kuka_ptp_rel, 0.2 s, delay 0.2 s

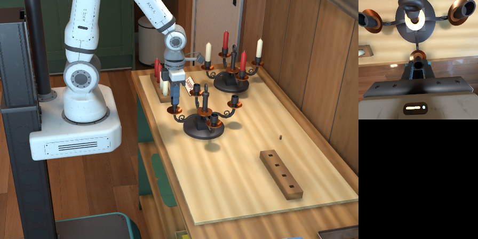R joints 9 3 142 0 34 -9, 363 -49 152, 2 0 -100, 0 -100 0, 26. Torso joints 489. Base. Camera -6 -1535 998, 22 83 -52, 97 -24 3

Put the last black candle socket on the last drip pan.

PTP_REL {A1 -0.03, A2 0.46, A3 0.21, A4 0.00, A5 -0.66, A6 0.03}
GRIP(20.1)
